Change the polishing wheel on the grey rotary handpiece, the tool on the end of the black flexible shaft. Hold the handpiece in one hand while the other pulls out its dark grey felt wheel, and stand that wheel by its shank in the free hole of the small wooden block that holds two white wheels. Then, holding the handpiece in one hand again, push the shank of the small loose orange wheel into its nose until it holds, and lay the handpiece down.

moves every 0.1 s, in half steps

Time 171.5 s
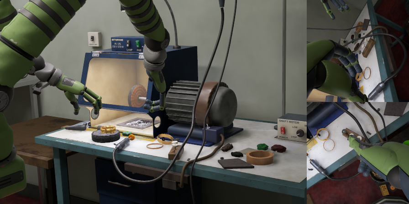C511 R481583664431558542569571516000t573612591i522580622m505584630e465479564 L433601704529584546408512536070t515502645i523416644m507417644e355477656

done
